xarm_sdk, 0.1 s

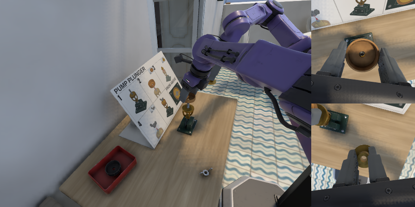R 435 -143 208, 30 8 -95, 27 -96 0, 21. L 513 -16 179, 29 -17 -94, -51 -86 0, 56. Base. Camera 433 511 547, 32 -73 -60, -94 -32 -10
right.set_servo_cartesian([435.1, -142.7, 207.6, 180.0, -18.0, 15.8])
right.set_gripper_position(192)
left.set_servo_cartesian([512.6, -15.6, 179.2, -179.9, -20.0, -30.7])
left.set_gripper_position(511)
base.move(0.0, 0.0, 0.0)

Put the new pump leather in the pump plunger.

right.set_servo_cartesian([435.0, -142.8, 207.9, 180.0, -18.0, 15.8])
right.set_gripper_position(0)
left.set_servo_cartesian([511.8, -15.2, 168.0, -179.9, -20.0, -30.7])
left.set_gripper_position(420)
